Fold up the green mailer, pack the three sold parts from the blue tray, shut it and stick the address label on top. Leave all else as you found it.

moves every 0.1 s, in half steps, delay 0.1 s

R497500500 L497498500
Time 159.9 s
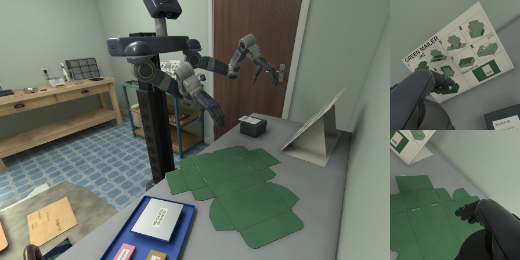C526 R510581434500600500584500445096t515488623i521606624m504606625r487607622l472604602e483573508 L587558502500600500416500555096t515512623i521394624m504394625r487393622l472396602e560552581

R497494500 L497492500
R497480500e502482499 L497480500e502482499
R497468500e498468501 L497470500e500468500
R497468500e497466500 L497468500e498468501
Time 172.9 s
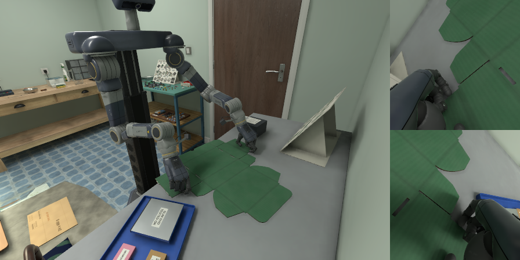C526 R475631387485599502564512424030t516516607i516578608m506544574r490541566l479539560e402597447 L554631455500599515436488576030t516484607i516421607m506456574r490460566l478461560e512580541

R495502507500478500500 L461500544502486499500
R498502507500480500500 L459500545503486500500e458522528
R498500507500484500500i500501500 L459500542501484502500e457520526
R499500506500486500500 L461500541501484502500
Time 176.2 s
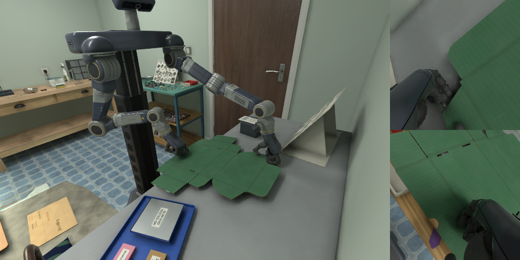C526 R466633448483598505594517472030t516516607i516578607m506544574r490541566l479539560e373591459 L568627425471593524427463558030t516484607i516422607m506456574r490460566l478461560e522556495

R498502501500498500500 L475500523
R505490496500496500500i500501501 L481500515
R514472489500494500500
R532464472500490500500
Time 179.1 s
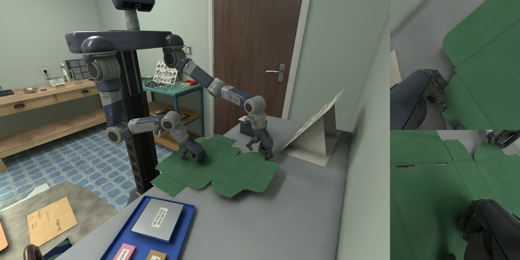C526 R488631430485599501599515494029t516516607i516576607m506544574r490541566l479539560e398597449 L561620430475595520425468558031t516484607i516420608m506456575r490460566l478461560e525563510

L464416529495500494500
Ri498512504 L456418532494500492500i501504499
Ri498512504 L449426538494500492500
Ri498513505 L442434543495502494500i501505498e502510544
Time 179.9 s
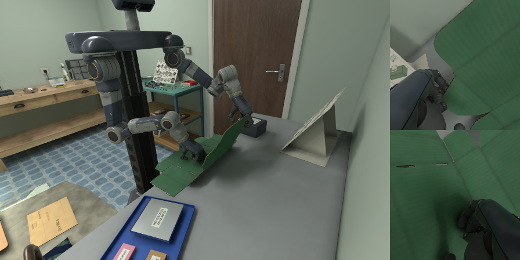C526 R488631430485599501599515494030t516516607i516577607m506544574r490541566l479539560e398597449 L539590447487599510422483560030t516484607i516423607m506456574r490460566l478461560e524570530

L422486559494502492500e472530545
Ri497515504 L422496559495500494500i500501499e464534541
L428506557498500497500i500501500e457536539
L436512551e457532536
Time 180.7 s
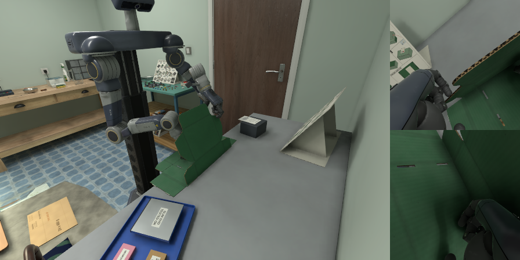C526 R487631430485599501599515494030t516516607i516578607m506544574r490541566l479539560e398597449 L514590467493600504421492561030t516484607i516423607m506456574r490460566l478461560e512580543

L567488447505502503500i500500501
L580492437505500506500
L587502436505500509500e543458458
L591514444506500508500e537460466
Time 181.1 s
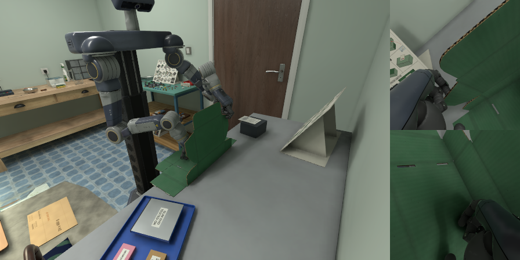C526 R487631430485599501599515494030t516516607i516578607m506544574r490541566l479539560e398597449 L529587455490599508422487562030t516484607i516422607m506456574r490460566l478461560e522572533

L595526458505500506500i500499500e526470475
L590536475502502506500
L576544499497512500500
L557550521491522492500
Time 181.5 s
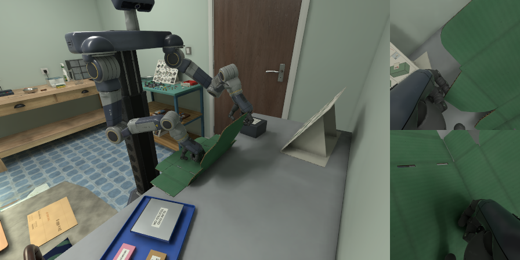C526 R487631430485599501599515494030t516516607i516578607m506544574r490541566l479539560e398597449 L549594448485598512425480563030t516484607i516421607m506456574r490460566l478461560e525568531

L539556536487528487500
L518562539490530487500
L496574537496526495500e454536552
L476584534501524502500e454534542
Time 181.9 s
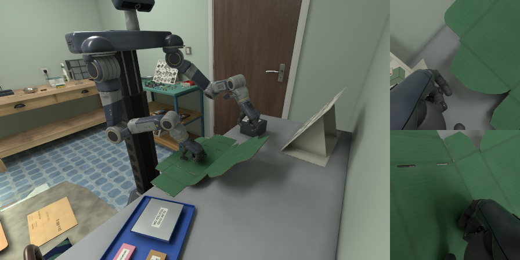C526 R487631430485599501599515494030t516516607i516578607m506544574r490541566l479539560e398597449 L556607455494599508438490578030t516484607i516421607m506456574r490460566l478461560e516576543

L466588532504522502500e449534533
L464582529504520502500e451530526
L472564522504516502500
L483542514501510502500
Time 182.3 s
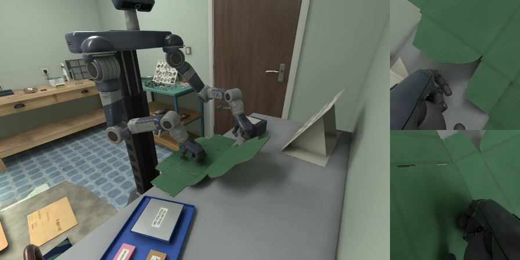C526 R487631430485599501599515494030t516516607i516578607m506544574r490541566l479539560e398597449 L549625462494599512452487587030t516484607i516421607m506456574r490460566l478461560e507583548

L492520506
L498506501501502502500
hold
hold
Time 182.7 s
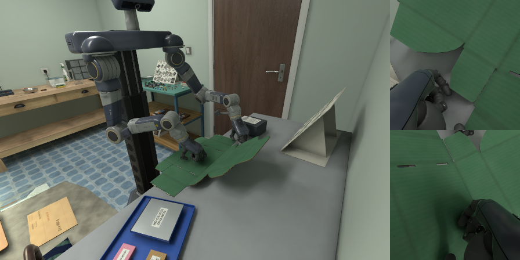C526 R487631430485599501599515494030t516516607i516578607m506544574r490541566l479539560e398597449 L547629463494599512456486589030t516484607i516421607m506456574r490460566l478461560e505583549

L500500500
hold
L500502500
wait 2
L502500499
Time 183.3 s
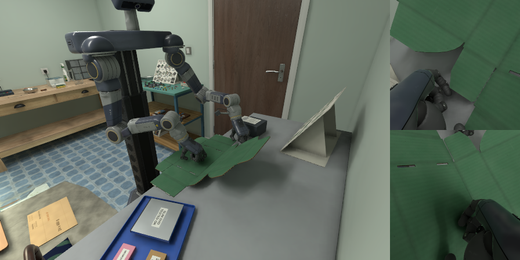C526 R487631430485599501599515494030t516516607i516578607m506544574r490541566l479539560e398597449 L547629463494599512456486588030t516484607i516421607m506456574r490460566l478461560e505584549

Le487512490
Le467526478
Le457530468
Le457528465
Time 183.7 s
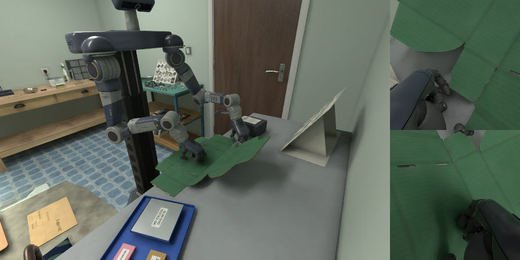C526 R487631430485599501599515494030t516516607i516578607m506544574r490541566l479539560e398597449 L547629463493599512456486589030t516484607i516421607m506456574r490460566l478461560e499588544

Le461524467
Le465520469
Le468516469
Le471514470
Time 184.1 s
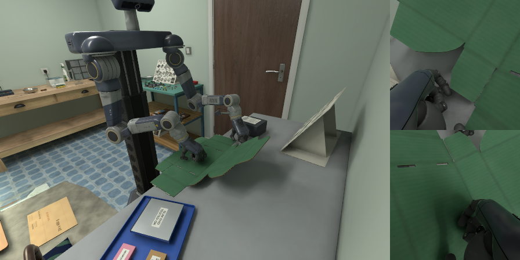C526 R487631430485599501599515494030t516516607i516578607m506544574r490541566l479539560e398597449 L547629463493599512456486589030t516484607i516421607m506456574r490460566l478461560e492592537

Le472510471
Le476508473
Le479508476
Le479506476
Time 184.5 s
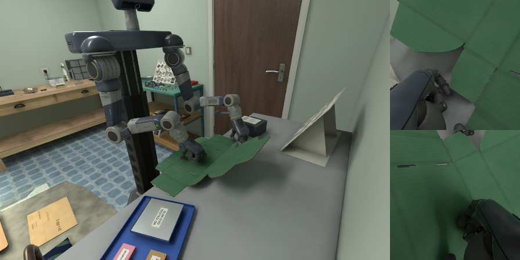C526 R487631430485599501599515494030t516516607i516578607m506544574r490541566l479539560e398597449 L547629463493599512456486589030t516484607i516421607m506456574r490460566l478461560e486594531

Le481504476
Le483504478
Le483504478
Le483502478
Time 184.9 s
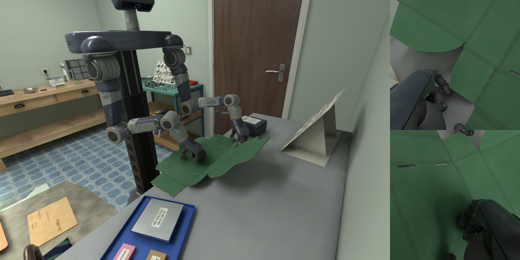C526 R487631430485599501599515494030t516516607i516578607m506544574r490541566l479539560e398597449 L547629463493599512456486589030t516484607i516421607m506456574r490460566l478461560e482595525

Le484502480
Le485500478
Ri498516504 L501500502e485500478
Le485500478
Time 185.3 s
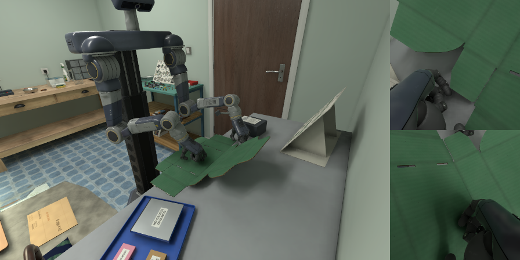C526 R487631430485599501599515494030t516516607i516578607m506544574r490541566l479539560e398597449 L547629463493599512456486589030t516484607i516421607m506456574r490460566l478461560e479595520

Le485500478
Le486498476
Le486498476
Le486496476
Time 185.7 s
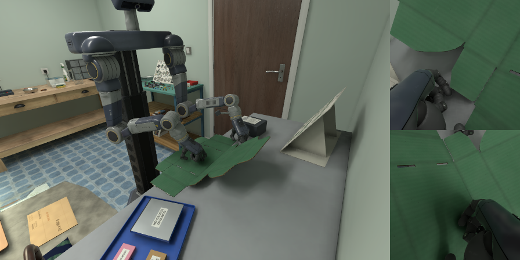C526 R487631430485599501599515494031t516516607i516578607m506544574r490541566l479539560e398597449 L547629463494599512456486589030t516484607i516421607m506456574r490460566l478461560e476595515

L483498495
Ri497515504 L461492490500498500500
L451480496499498498500
L450466501496500498500
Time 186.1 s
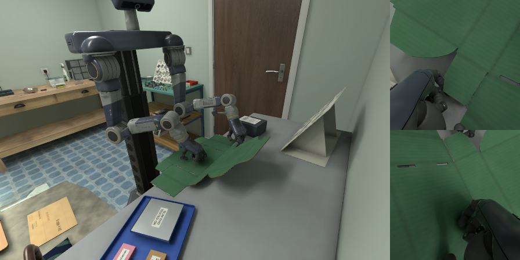C526 R487631430485599501599515494030t516516607i516578607m506544574r490541566l479539560e398597449 L541627462495599512454487588030t516484607i516421607m506456574r490460566l478461560e471596517

L447464494493502498500i500501500
L441468480493504498500
L446478467491502495500
L455490456483502491500
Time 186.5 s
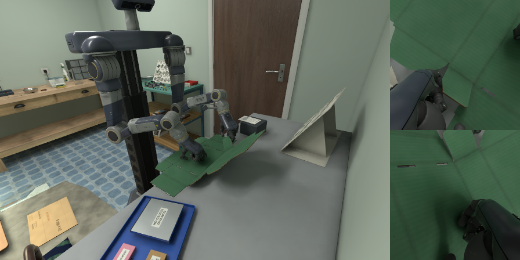C526 R487631430485599501599515494031t516516607i516578607m506544574r490541566l479539560e398597449 L529619459498600505454494589030t516484607i516422608m506456574r490460566l478461560e466597525

L465504449483502491500
L475516443488500494500
L488526446493500498500
L500534452
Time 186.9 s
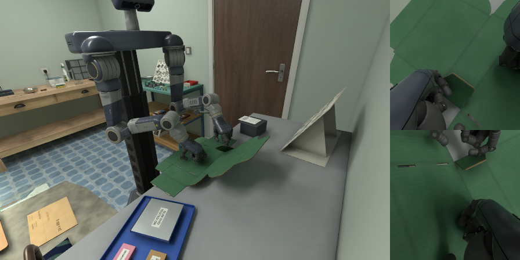C526 R487631430485599501599515494031t516516607i516579607m506544574r490541566l479539560e398597449 L524622447502600495454505589030t516484607i516422607m506456574r490460566l478461560e465597528

L506536462
L507532477i500499500
Ri498514505 L504520489
hold
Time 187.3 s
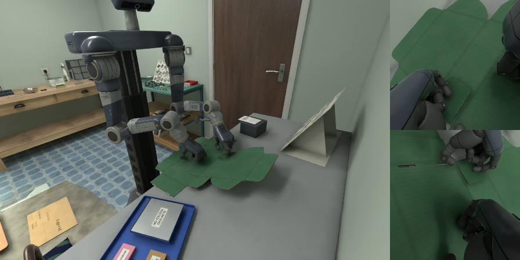C526 R487631430485599501599515494031t516516607i516579607m506544574r490541566l479539560e398597449 L525629441503600495454505589030t516484607i516422607m506456574r490460566l478461560e466597526

L499490508
L497470522
L504460540
L515460554504500502500
